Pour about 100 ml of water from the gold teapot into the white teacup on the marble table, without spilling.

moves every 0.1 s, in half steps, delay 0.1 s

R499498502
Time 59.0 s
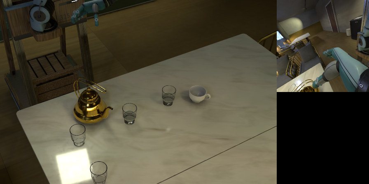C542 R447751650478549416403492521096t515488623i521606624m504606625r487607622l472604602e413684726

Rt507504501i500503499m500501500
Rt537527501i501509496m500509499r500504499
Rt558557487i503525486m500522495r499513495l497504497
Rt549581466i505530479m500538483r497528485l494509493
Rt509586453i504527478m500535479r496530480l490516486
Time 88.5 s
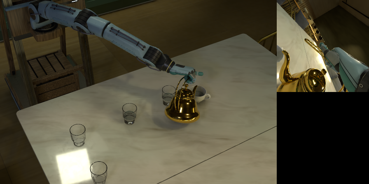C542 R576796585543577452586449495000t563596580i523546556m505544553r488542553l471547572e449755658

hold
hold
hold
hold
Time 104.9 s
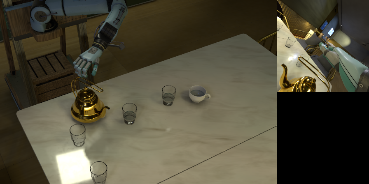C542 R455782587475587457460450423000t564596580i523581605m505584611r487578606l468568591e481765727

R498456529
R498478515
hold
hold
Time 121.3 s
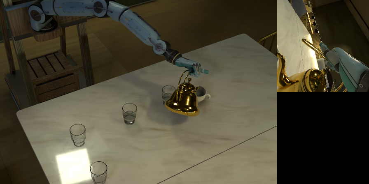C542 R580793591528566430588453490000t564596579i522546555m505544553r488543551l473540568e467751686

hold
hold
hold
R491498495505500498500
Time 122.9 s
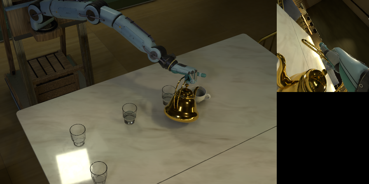C542 R577797585535575444582446480000t564596579i522546555m505544553r488543551l473540568e460751673

hold
hold
hold
hold
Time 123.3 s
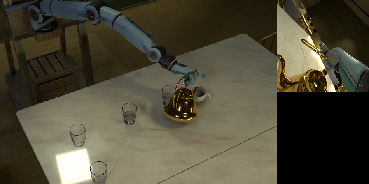C542 R577797585535575444582446480000t564596579i522546555m505544553r488543551l473540568e460751673

hold
hold
hold
hold
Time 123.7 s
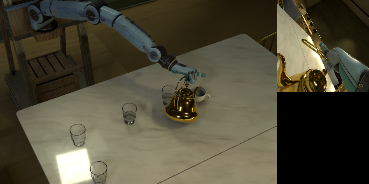C542 R577797585535575444582446480000t564596579i522546555m505544553r488543551l473540568e460751673

hold
hold
hold
hold
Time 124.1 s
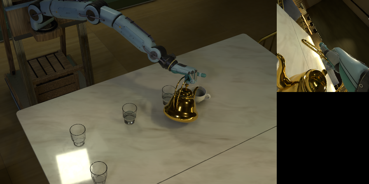C542 R577797585535575444582446480000t564596579i522546555m505544553r488543551l473540568e460751673

hold
hold
hold
hold
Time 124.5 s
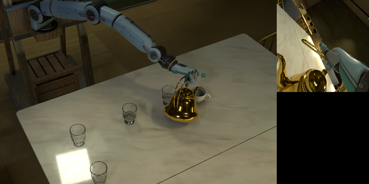C542 R577797585535575444582446480000t564596579i522546555m505544553r488543551l473540568e460751673

hold
hold
hold
hold
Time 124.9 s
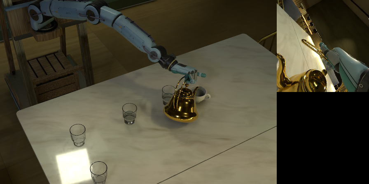C542 R577797585535575444582446480000t564596579i522546555m505544553r488543551l473540568e460751673

hold
hold
hold
R498484504502500501500
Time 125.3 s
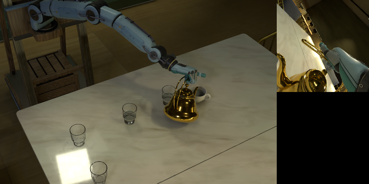C542 R577797585535575444582446480000t564596579i522546555m505544553r488543551l473540568e460751673

R498474504
R498460504503500499500
R497450505503500499500
R497440505505500498500
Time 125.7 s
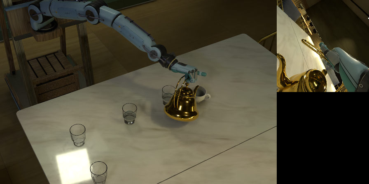C542 R577795585536575444581446479000t564596579i522546555m505544553r488543551l473540568e459750673

R497432505505500498500
R490424506508504498500
R481420505509506496500
R469422506512512495500
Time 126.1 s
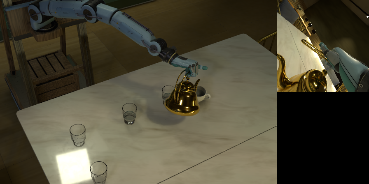C542 R577785586537576447580445477000t564596579i522546555m505544553r488543551l473540568e457746671

R457432504512516495500
R443442503512522495500
R431450501512528495500t497501500
R417460497512534495500t496502500
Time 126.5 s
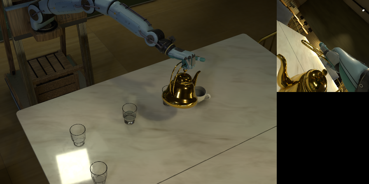C542 R571775586537578449575443467000t564596580i522546555m505544553r488543551l473540568e455735677

R404468495510538494500
R395472495510540494500t496502499
R394474494508542493500t498501499
R394476494508542493500t498501499
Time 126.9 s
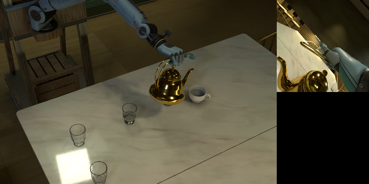C542 R556771585530580448564443449000t560598579i522546555m505544553r488543551l472540567e457725692

R394482494507542495500t497501499
R391484495507542495500
R391486495506542497500t497501500
R388490495505542496500
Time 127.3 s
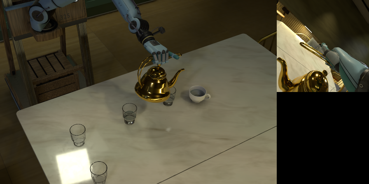C542 R538768584522581446546442433000t556600578i522546556m505544553r488543551l472540567e460722707

R388492495504542497500
R388494495504542497500
R388494495504542497500l500500499
R387496494504542497500
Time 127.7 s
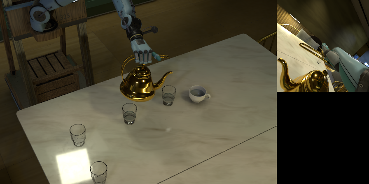C542 R519768582512582444526443422000t555600578i522546556m505544553r488543551l472540567e464725718

R387496494504542497500
R386496496504542497500
R386496496504542497500
R386496496502542496500
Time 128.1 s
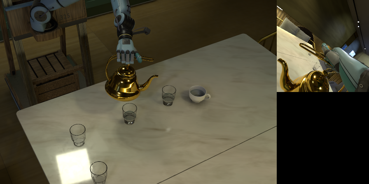C542 R500768581501582443505443418000t555600578i522546556m505544553r488543550l473540566e468730724

R386498496503542495500
R392502497503540495500
R400510499502536496500
R410524501502532496500
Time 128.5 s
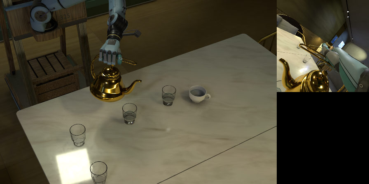C542 R481769580491583445483444419000t555600578i522546556m505544553r488543550l472540566e471735726

R419534501501530498500
R431548501501526498500
R441558499501522498500
R452572501503516499500
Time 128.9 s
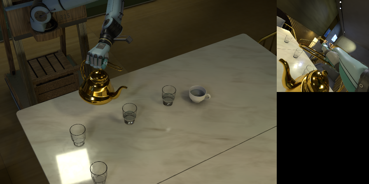C542 R466775580483583447468445423000t555600578i522545556m505544553r488543550l472540566e475743725

R461580501503514499500
R469582503503510499500
R474576502503508499500
R477566504503508499500
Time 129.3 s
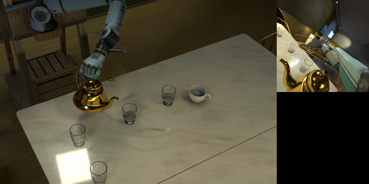C542 R459789580479583449461445426000t555600578i522545556m505544553r488543550l472540566e478753723

R482554504l500500499
R486542504502506501500
R489532503
R492520502
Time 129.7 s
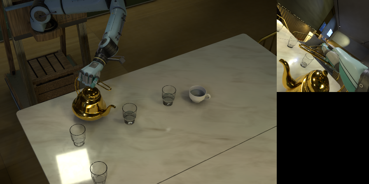C542 R456800580477583450458445428000t555600578i522545556m505544553r488543550l473540566e480761722

R495510502
R499504502502500496500
Rr500501499
R499500502l500500499
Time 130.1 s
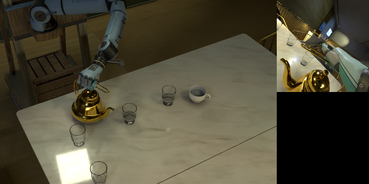C542 R455804580477584450457446428000t555600578i522546556m505544553r488543550l472540565e481763721

hold
hold
hold
R499502502t501499500i500499502m500499503r500499503l499501502
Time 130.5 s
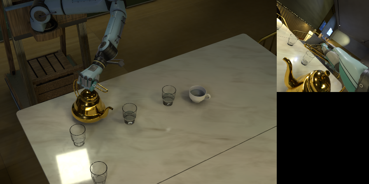C542 R455804580478584451457446428000t555600578i522546556m505544553r488543550l472540564e480762721

Rt504498501i500501522m500500525r501499523l499507511
Rt508496501i500520543m500519548r500517546l497520523
Rt508496501i500531544m500541551r499533548l496526522
Rt506497501i501530525r498533530l497521514
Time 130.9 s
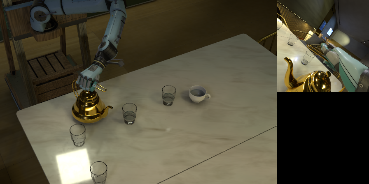C542 R455805580478584451457447427000t558598579i522546579m505544580r489541575l471547578e480762721

Rm500523510
Ri501509502m500507502r500510503l500504501
hold
R497490501
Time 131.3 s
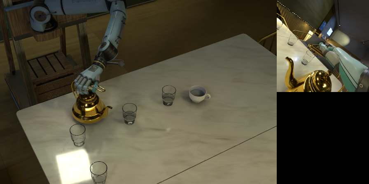C542 R455805580478584451457446428000t564595580i523577604m505583611r487575605l468568591e481763721

R497478501m500501500
R499458502
R499438502
R498422508
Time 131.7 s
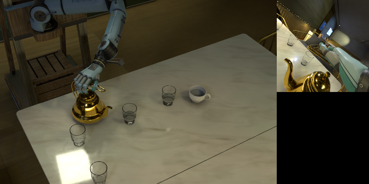C542 R455802580478584451457446428000t564595580i523580605m505584611r487578606l469569591e480761721

R498412520
R500402537
R500396555
R498400561
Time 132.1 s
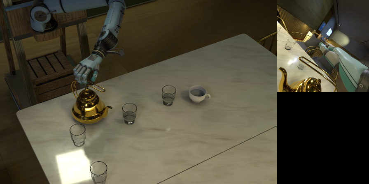C542 R455788582478584451457446428000t564595580i523580605m505584611r487578606l469569591e478752725

R500416555
R499442538
R497468521
hold
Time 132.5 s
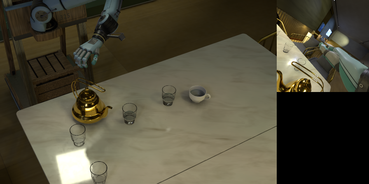C542 R455774591478584451457446428000t564595580i523580605m505584611r487578606l469569591e475743734

hold
hold
hold
hold
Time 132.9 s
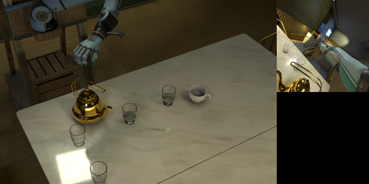C542 R455772592478584451457446428000t564595580i523580605m505584611r487578606l469569591e475742735

hold
R499498502
hold
hold
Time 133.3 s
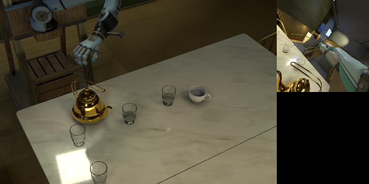C542 R455772592478584451457446428000t564595580i523580605m505584611r487578606l469569591e475743735

hold
hold
hold
hold
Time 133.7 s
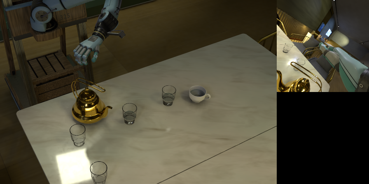C542 R455772592478584451457446428000t564595580i523580605m505584611r487578606l469569591e475743735

hold
hold
hold
hold
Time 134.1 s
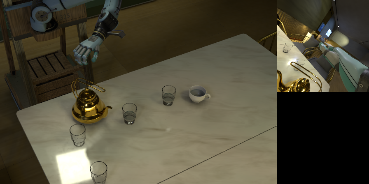C542 R455772592478584451457446428000t564595580i523580605m505584611r487578606l469569591e475743735

done
